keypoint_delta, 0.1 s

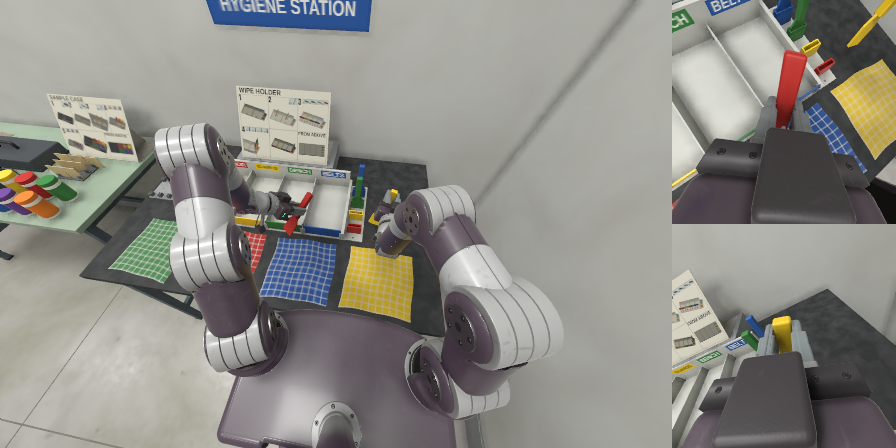R 195 580 529, 22 14 97, 94 24 -25, 23. L -132 632 515, 57 70 44, 62 -1 -79, 23. Base. Camera 805, 0 82 58, 100 0 0

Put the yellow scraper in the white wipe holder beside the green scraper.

R476505516501494500486485507 L500500500494500507507500492 B500500500
